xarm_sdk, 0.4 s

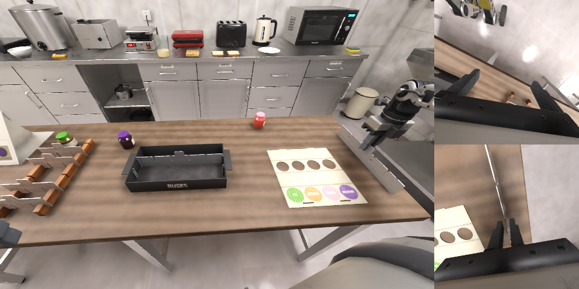R 322 -683 918, 0 0 -100, -29 -96 0, 14. L 300 301 1059, 0 0 -100, 0 100 0, 110. Base. Head -20 44. Camera 117 -28 1332, 67 -25 -70, -34 -94 0
right.set_servo_cartesian([322.0, -682.8, 917.9, -179.9, 0.0, -16.6])
right.set_gripper_position(112)
left.set_servo_cartesian([299.9, 300.7, 1059.4, -180.0, 0.0, -179.9])
left.set_gripper_position(850)
base.move(0.0, 0.0, 0.0)
head.move(-20.1, 44.1)

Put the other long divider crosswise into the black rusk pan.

right.set_servo_cartesian([310.7, -678.8, 907.2, -179.6, -0.1, -16.6])
base.move(-0.1, 0.0, 0.0)
